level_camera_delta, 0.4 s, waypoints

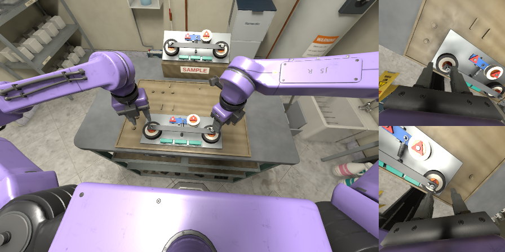R 116 423 239, 0 100 0, 77 0 63, 43. L -176 421 263, 0 100 0, 96 0 28, 43. Base. Head 4 61. Camera 545, 0 88 48, 100 0 0

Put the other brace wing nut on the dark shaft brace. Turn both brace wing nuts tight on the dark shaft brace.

R620478506 L442475521500500500500
